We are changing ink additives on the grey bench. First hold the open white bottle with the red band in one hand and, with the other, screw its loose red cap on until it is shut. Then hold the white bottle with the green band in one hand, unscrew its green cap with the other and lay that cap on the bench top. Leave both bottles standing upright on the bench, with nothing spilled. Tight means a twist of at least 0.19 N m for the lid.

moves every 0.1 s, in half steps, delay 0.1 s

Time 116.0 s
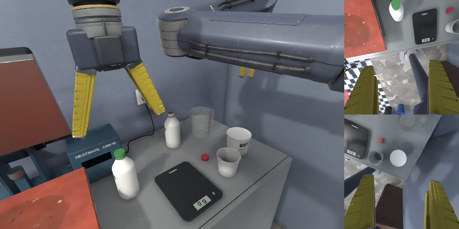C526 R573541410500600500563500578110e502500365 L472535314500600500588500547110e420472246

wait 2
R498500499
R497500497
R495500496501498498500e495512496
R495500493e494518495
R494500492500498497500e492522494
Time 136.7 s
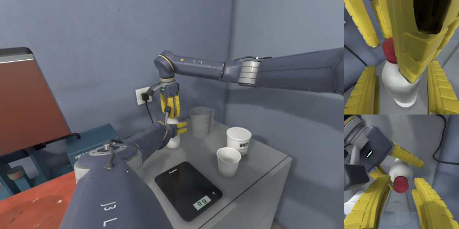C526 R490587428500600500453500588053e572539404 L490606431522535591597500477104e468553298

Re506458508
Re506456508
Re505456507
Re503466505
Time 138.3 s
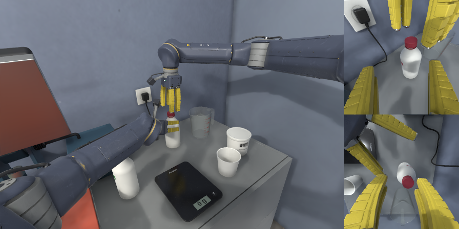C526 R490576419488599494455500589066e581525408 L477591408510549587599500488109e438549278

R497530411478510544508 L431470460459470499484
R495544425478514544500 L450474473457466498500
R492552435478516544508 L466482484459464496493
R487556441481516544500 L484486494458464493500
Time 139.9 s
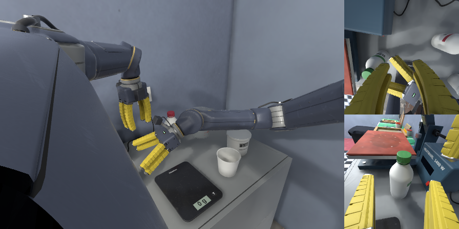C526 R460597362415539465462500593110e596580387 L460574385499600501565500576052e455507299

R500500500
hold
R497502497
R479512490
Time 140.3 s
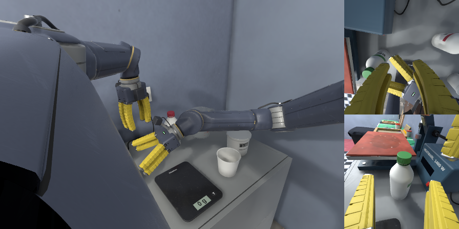C526 R460597362414538466463500593110e596580387 L460574385500600500565500576052e455507299

R457524482500500500495
R441534476
R441536476500500500494
R452530480
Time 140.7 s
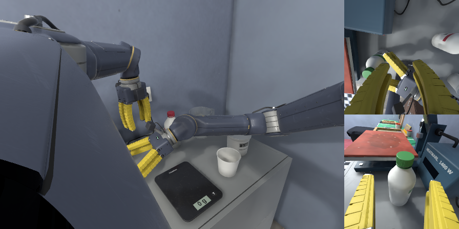C526 R452601359414538465463500593109e589584384 L460574385500600500565500576052e455507299

R465520486
R481510492
hold
hold
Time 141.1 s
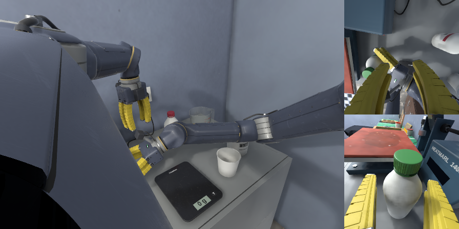C526 R444606356414538465462500593104e581587380 L460574385500600500565500576052e455507299

R502500501500500500460
R500500500500500500460
R500500500500500500460
hold
R500500500500500500460
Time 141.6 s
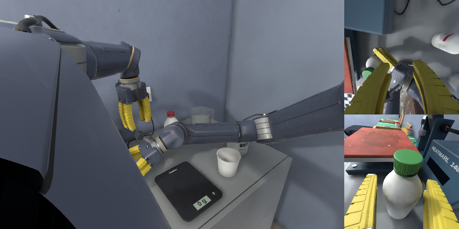C526 R444606356414538465463500593097e581587380 L460574385500600500565500576052e455507299

R500500500500500500460
R500500500500500500460
R500500500500500500490
R500500500500500500490
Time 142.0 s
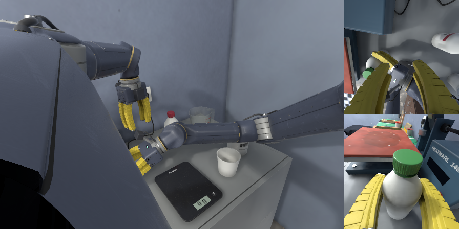C526 R444606356414538465463500593072e581587380 L460574385500600500565500576052e455507299

R500500500500500500490
hold
hold
hold
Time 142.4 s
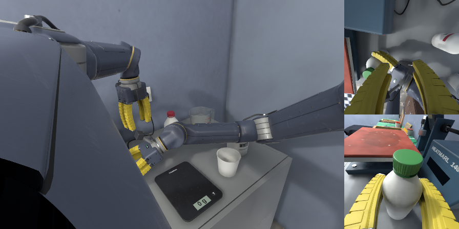C526 R444606356414538465463500593072e581587380 L460574385500600500565500576052e455507299

hold
R509480518500502500500
R517462538500504500500e519474524
R527464565500514500500e535472524
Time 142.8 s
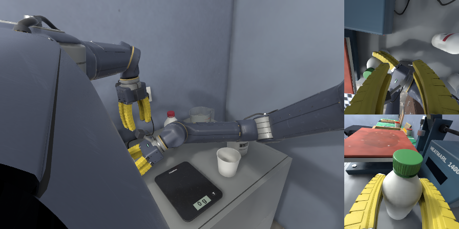C526 R445604358414538466464500593072e582587381 L460574385500600500565500576052e455507299

R534480581500522500500
R540496589500526500500
R538502588500528500500
R530514570500520500500
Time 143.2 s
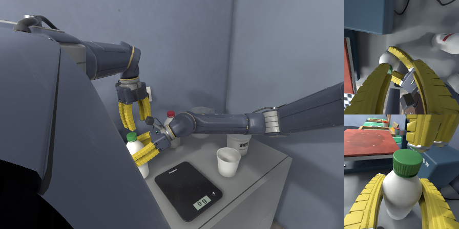C526 R452601375410539480478500598072e590583384 L460574385500600500565500576052e455507299

R520522548500512500500
R511524528e513498500
R507520514
R504510508
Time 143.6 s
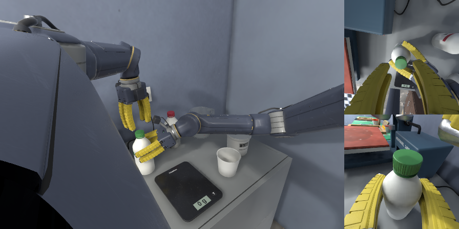C526 R456605384409538487486500599072e596584383 L460574385500600500565500576052e455507299

hold
hold
hold
L500518500
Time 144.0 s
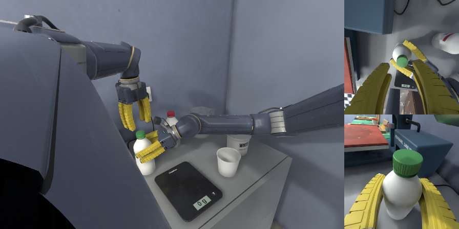C526 R456606384409539487486500599072e596584384 L460574385500600500565500576052e455507299

L502536501
L502546501
L502544501
L500536500
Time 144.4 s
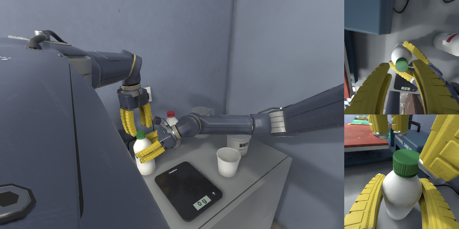C526 R456606384409538487486500599072e596584384 L460581385500600500565500576052e456511299

L500528500
L500514500
hold
hold
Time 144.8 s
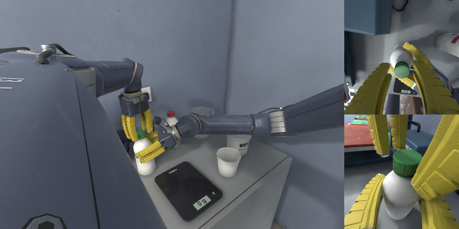C526 R456606384409538487486500599072e596584384 L460586385500600500565500576052e456515300

L500500500500500500460
L500500500500500500460
L500500500500500500460
L500500500500500500460
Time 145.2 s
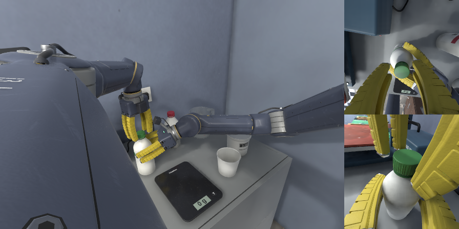C526 R456606384409538487486500599072e596584384 L460586385500600500565500576047e456515300

L500500500500500500460
L502500501500500500471
hold
hold
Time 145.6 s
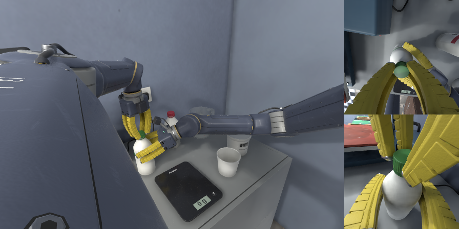C526 R456606384409538486485500599072e596584384 L460586385500600500565500576024e456515300

hold
hold
L500502500500480500500
L500502500500456500500
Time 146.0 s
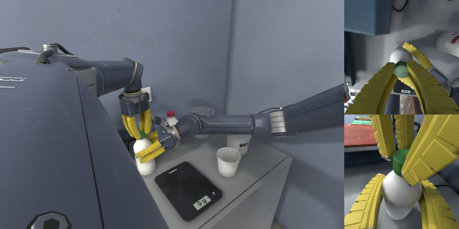C526 R456606384409538486485500599072e596584384 L460586385500600500565500576023e456515300

L500502500500426500500e497512497
L500502500500402500500e497516497
L500502500500390500500
L500502500500388500500
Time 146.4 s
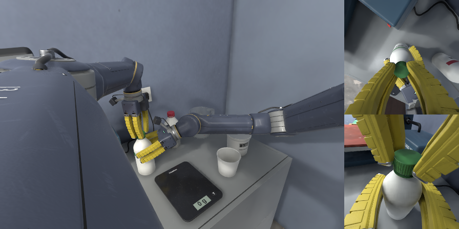C526 R456606384409538486485500599072e596583384 L460586385500600500515500599023e456516299

L500502500502390501500
L500502500502392501500
L500502500500392500500
L500502500500390500500
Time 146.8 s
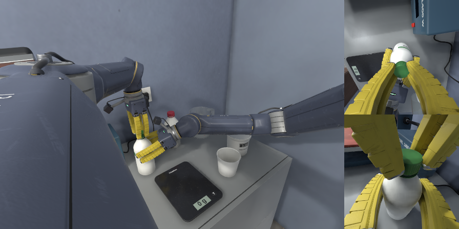C526 R456606384409538487486500599072e596584384 L460586385500600500441500581023e456518299

L500502500500390500500e497516497
L500502500502390501500e497518497
L500502500500390500500
L500502500500392500500
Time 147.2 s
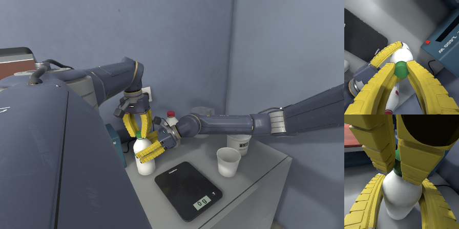C526 R456606384409538486486500599072e596584384 L460586385500600500401500515023e456520299

L500502500500392500500
L500502500502392501500
L499502502502390501500
L499502502500390500500
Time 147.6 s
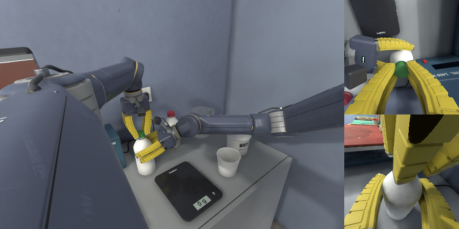C526 R456606384409538486485500599072e596584384 L460586385500600500419500442023e456522299

L498502499500390500500e501520498
R501498498 L498502499500390500500e500522497
L498502499500390500500e500520497
L499502502500390500500
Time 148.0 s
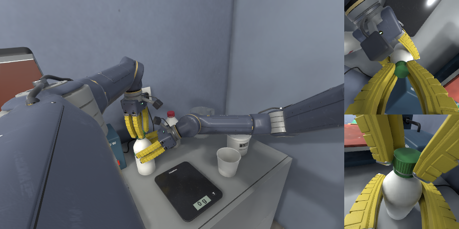C526 R456606384409539487486500599072e596584384 L460586385500600499484499401022e456525299

L499502502502392501500
L500502500502392501500
L500502500502390501500
L499500502500396500500e500504500
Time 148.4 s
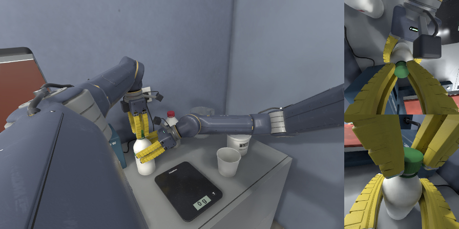C526 R456606384409538487485500599072e596584384 L460585385500600500558500418022e457528299

L499496502501420498500e497494500
L497490500500446500500e494486498
L498480499500470500500
L500470500500484500500
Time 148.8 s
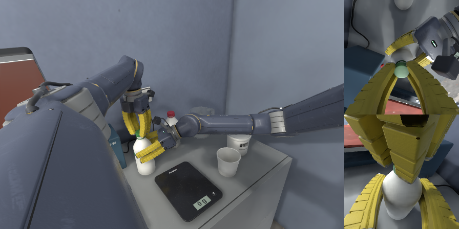C526 R456606384409539487486500599072e596584384 L460584385500600500591500458022e456527299

L500468500
L500470500
L500482500
hold
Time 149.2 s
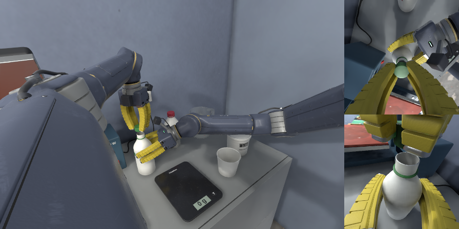C526 R456606384409538487486500599072e596584384 L460578385500600500592500462022e456523299

hold
L501496472
L501494443
L499514421500508500500
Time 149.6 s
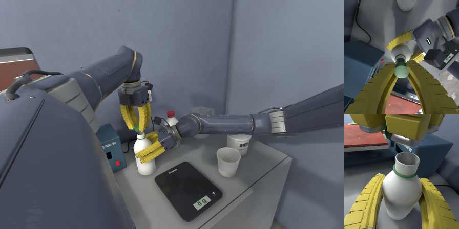C526 R457606384409538487486500599072e596584384 L460577381499600500592501462022e453523297

L503542416498516499500
L505568420497522497500
L505584426497526497500
L510594432498528499500
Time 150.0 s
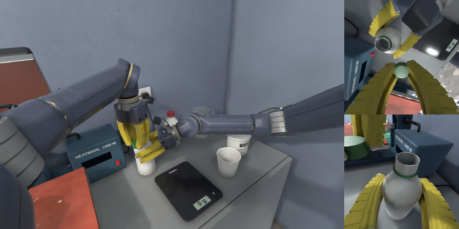C526 R456606384409539487486500599072e596584384 L461587365499600500587501451022e438531284

L513596438500528500500
L515598445500528500500
L517602452498526499500
L514602462498520499500
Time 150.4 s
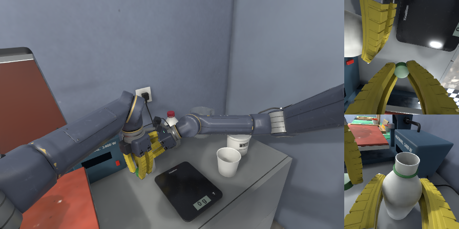C526 R456606384409538487486500599072e596584384 L463607353499600500575501434022e432544274

L509596474500516500500
L506580487
L502562494
L500540500e507516498
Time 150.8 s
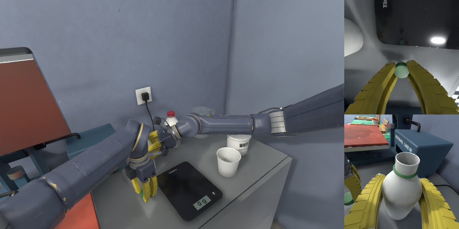C526 R456606384409539487486500599072e596584384 L465626348500600499569500428022e433556269

L500526500e502502501
L500512500e499498502
Le498500499
hold
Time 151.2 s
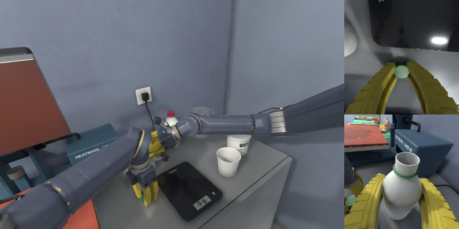C526 R456606384409538487486500599072e596584384 L465630348499600500569500428022e434558269

hold
R500500500500500500529 L500504500500500500531
hold
hold
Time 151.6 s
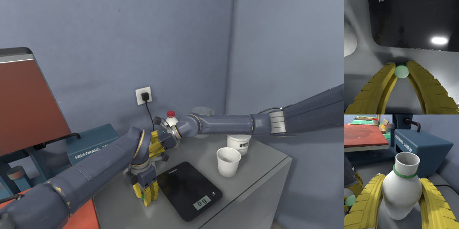C526 R456606384409538487486500599072e596584384 L465630348499600500569500428022e434557269

hold
hold
hold
hold
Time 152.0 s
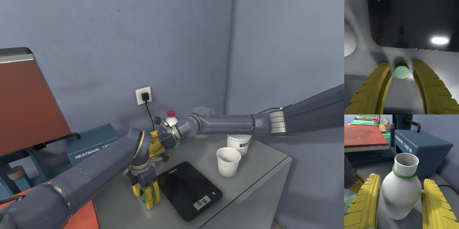C526 R456606384409538487486500599100e596584384 L465631348499600500569500428053e434558269

hold
R512494502 L500490500
R530484505 L500472500
R553470508 L500448500
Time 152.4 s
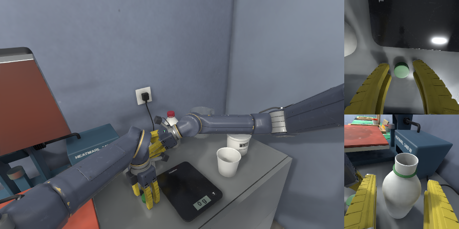C526 R458605384409538487486500599104e597583384 L465629348499600500569500428053e434557269

R572460511 L500428500
R583454513500500500504e584450519 L500416500
R586452513e587442518 L500412500
R577456511500498500506e578444514 L500422500498500499500
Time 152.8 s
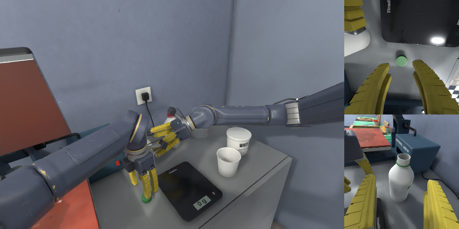C526 R473597387409539487486500599104e611577386 L465614348499600500569501428053e431549269

R563464509e563452509 L500438500
R542478507e543466505 L500460500
R519490503e519484503
Re504496501 L500498500
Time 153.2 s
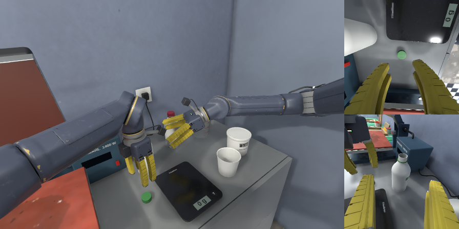C526 R485591388409539487486500599110e624567388 L465602348500600500569500428053e428541270

hold
hold
hold
hold
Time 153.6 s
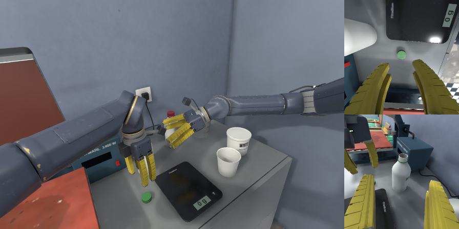C526 R485590388409539486485500599110e625566388 L465603348500600500569500428053e428540270

hold
hold
hold
hold
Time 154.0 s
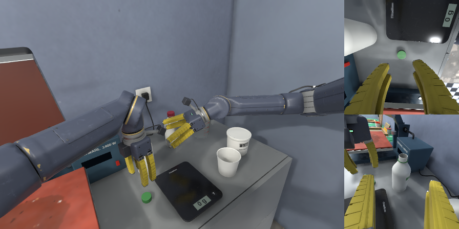C526 R485590388409539486485500599110e625566388 L465603348500600500569500428053e428540270

done
